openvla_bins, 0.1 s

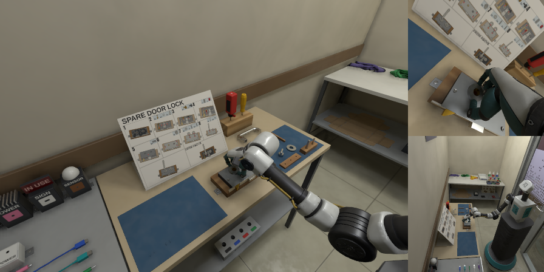R 124 142 805, 3 80 60, -58 -47 66, 23, tips 17 21 107, 17 72 107, 7 45 63, -10 42 56, -22 42 51. Base. Camera 1452, -3 -79 -61

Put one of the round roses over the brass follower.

128 129 129 128 128 128 21 128 128 128 128 128 128 128 128 128 128 128 128 128 128 128 128 128 128
